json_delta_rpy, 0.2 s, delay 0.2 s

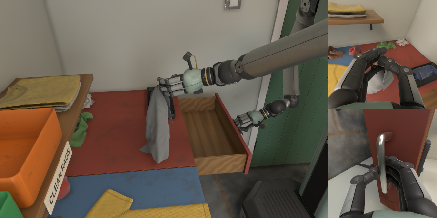R 344 -208 710, 85 -1 -52, 52 0 85, 0, tips 0 -6 143, 23 3 144, 0 5 145, -23 5 144. L 751 46 1125, 89 -33 -30, -35 -94 0, 0, tips 0 3 142, 23 1 143, 0 -14 148, -23 1 143. Base. Camera 797 797 1511, -5 -84 -54, -100 8 -3

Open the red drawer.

{"right": {"position": {"x": -4.9, "y": -0.2, "z": 0.0}}}
